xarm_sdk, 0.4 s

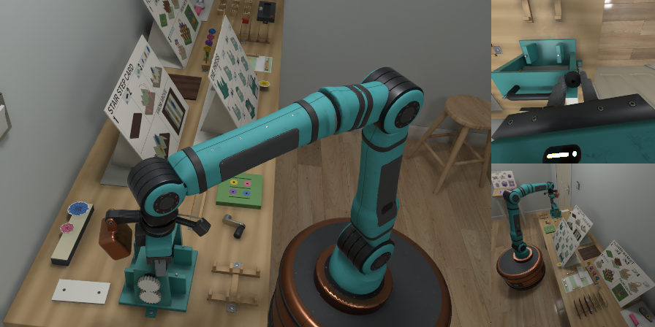R 722 152 962, 0 0 -100, 18 98 0, 27. Camera 801 752 1783, -28 -69 -66, -95 30 9
arm.set_servo_cartesian([721.9, 152.3, 962.0, 179.7, 0.0, 169.5])
arm.set_gripper_position(210)

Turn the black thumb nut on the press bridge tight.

arm.set_servo_cartesian([721.4, 152.5, 962.1, 179.8, -0.2, 111.2])
arm.set_gripper_position(1)
